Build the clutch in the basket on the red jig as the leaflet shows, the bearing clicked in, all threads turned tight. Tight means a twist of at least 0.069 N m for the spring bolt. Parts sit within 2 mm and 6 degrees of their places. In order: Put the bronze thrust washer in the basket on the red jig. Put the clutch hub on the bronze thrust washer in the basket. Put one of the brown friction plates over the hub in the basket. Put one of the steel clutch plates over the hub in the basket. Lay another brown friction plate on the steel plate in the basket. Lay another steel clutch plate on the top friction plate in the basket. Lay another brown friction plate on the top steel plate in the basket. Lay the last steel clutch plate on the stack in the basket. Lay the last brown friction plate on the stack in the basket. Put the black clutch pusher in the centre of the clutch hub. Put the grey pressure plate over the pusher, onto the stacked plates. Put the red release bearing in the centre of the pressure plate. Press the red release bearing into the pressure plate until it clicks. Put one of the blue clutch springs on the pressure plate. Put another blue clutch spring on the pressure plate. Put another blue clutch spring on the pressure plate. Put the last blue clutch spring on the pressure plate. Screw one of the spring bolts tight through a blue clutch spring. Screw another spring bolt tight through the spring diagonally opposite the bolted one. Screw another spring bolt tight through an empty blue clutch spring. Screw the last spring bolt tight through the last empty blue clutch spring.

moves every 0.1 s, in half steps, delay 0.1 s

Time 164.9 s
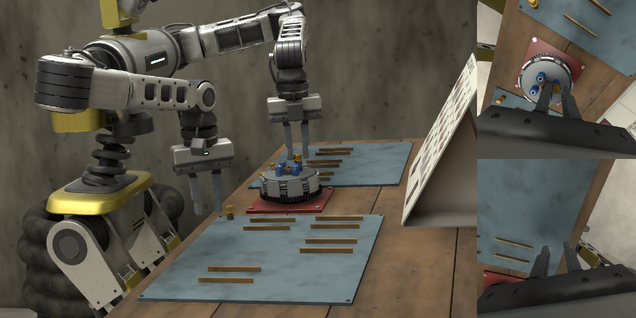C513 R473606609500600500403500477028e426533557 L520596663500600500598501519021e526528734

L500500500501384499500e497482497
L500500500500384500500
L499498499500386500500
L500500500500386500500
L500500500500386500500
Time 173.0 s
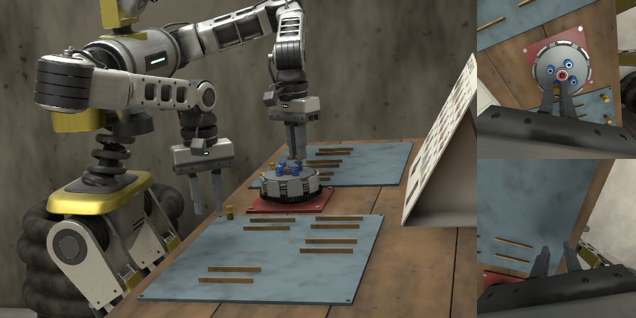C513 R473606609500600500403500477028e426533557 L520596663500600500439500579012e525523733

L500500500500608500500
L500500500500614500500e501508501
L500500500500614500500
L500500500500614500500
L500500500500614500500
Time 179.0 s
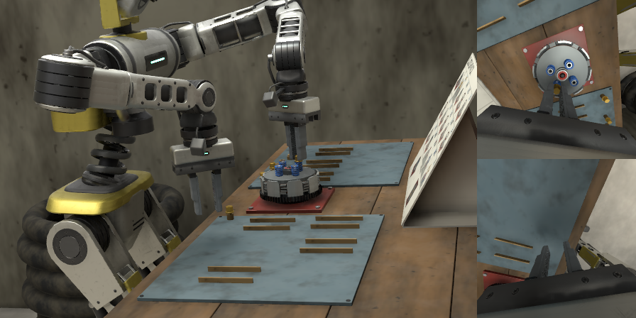C513 R473606609500600500403500477028e426533557 L520597663500600500435500576012e525523733

L500500500500586500495
L500500500500608500500
L500500500500612500500
L500500500500614500500
L500500500500614500500
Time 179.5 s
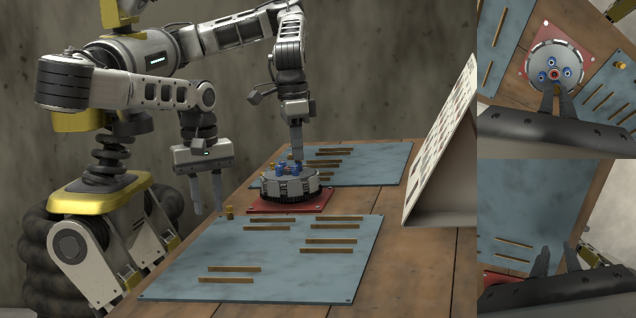C513 R473606609500600500403500477028e426533557 L520597663500600500515500599012e525526734

L500500500500614500500
L500500500500614500500e500502500
L500500500500614500500
L500500500500614500500
L500500500500614500500
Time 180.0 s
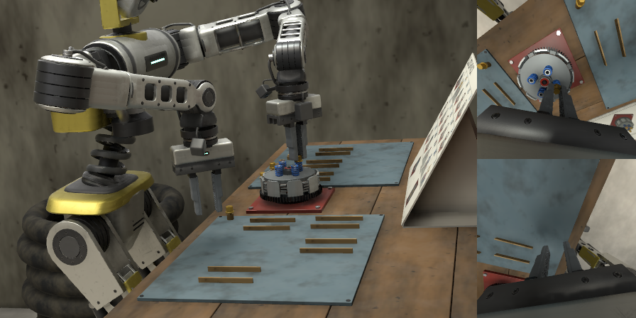C513 R473606609500600500403500477028e426533557 L520597663500600500595500532012e526528734

L500500500500614500500
L499500499500614500500
L499500499500616500500
L499500499500616500500e500500500
L499500499500614500500
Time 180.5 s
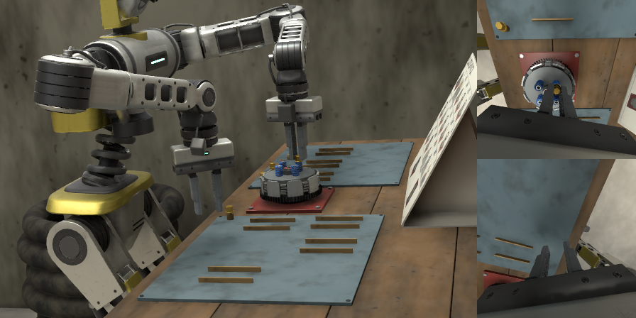C513 R473605609500600500403500477028e426533557 L520597663500600500572500431012e526530734

L499500499500614500500
L500500500500616500500
L500500500500616500500
L500500500500614500500
L499500499500614500500
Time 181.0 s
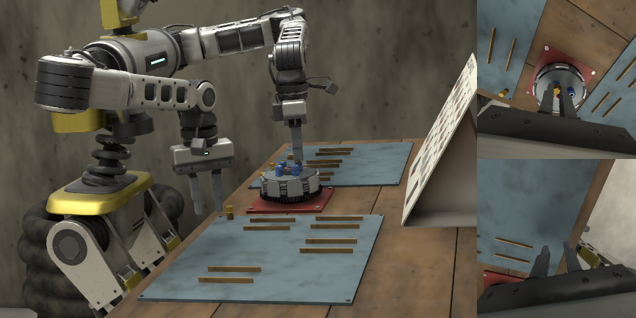C513 R473605609500600500403500477028e426533557 L520597663500600500473500404012e526532734

L499500499500616500500e500500500
L500500500500616500500
L500500500500614500500
L500500500500578500500
L500500500500532500500
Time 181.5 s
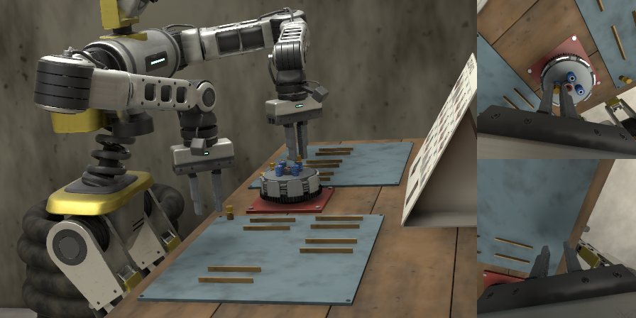C513 R473606609500600500403500477028e426533557 L520597663500600500403500474014e526533735

hold
hold
L500500500500500500510
L500500500500500500508
hold
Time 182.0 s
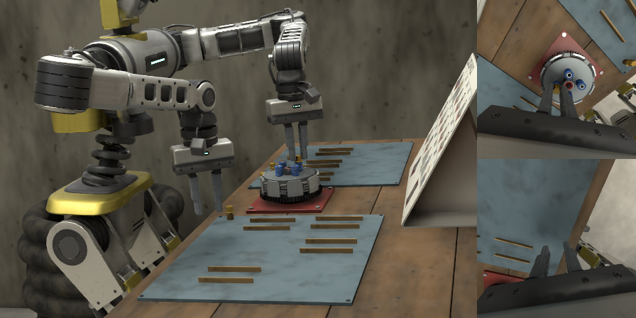C513 R473605609500600500403500477028e426533557 L520597663500600500402500481023e526533735

hold
L500498500
L500482500
L499462501
L492456511500490500500
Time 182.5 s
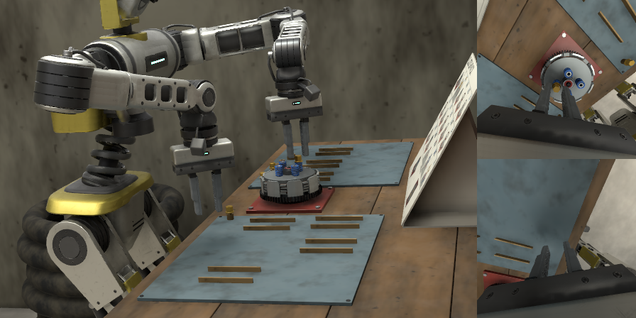C513 R473606609500600500403500477028e426533557 L520593663500600500402500481021e526531735

L486464526500476500507
L475488546500460500500
L466514564501446501500e497496558
L462526574501438501500e494502567
L460528576500436500500e490504565
